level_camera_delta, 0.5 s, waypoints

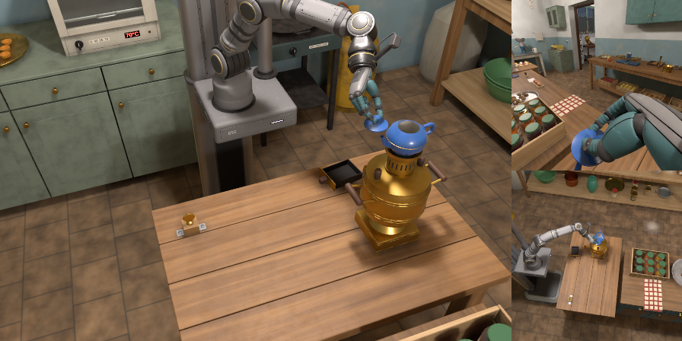R 247 646 854, 48 70 -53, -74 0 -67, 4, tips 13 28 104, 13 50 105, 5 38 53. Base. Camera 1867, -2 68 73, 100 4 0

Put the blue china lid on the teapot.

R584502523499486500496t501511496i502489496m500500500 B499500500
